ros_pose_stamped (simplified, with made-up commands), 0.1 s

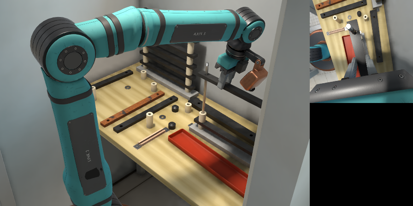R 543 -66 250, -2 21 -98, 100 -2 -2, 26. Camera -393 -704 945, 57 59 -57, 72 -69 0
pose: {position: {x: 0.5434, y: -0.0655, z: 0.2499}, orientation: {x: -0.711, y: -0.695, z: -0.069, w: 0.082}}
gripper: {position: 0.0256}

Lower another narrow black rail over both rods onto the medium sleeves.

pose: {position: {x: 0.5427, y: -0.0657, z: 0.1878}, orientation: {x: -0.714, y: -0.693, z: -0.074, w: 0.074}}
gripper: {position: 0.0000}
